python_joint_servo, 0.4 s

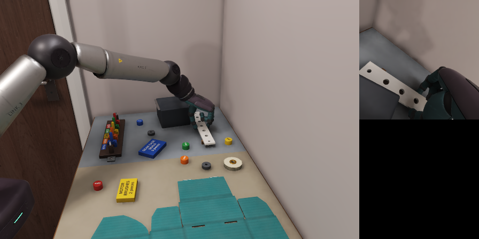R joints -58 59 -7 50 -23 43 51, 525 571 22, 0 0 -100, 95 31 0, 17, tips 15 24 124, 16 67 125, 6 44 71, -10 40 63, -21 39 56. Torso joints 599. Base. Camera 605 -289 483, -16 88 -45, 99 17 -3
arm.servo_j([-1.016, 1.038, -0.125, 0.864, -0.402, 0.756, 0.895])
arm.gripper.move(0.017)
arm.move_thumb(0.015, 0.024, 0.124)
arm.move_index(0.016, 0.067, 0.125)
arm.move_middle(0.006, 0.044, 0.071)
arm.move_ring(-0.010, 0.040, 0.063)
arm.move_little(-0.021, 0.039, 0.056)
torso.move(0.599)
base.move(0.000, 0.000, 0.000)

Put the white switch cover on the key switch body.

arm.servo_j([-1.014, 0.957, -0.108, 0.838, -0.387, 0.855, 0.845])
arm.gripper.move(0.002)
arm.move_thumb(0.016, 0.038, 0.121)
arm.move_index(0.017, 0.055, 0.122)
arm.move_middle(0.006, 0.044, 0.067)
arm.move_ring(-0.010, 0.040, 0.059)
arm.move_little(-0.021, 0.040, 0.053)
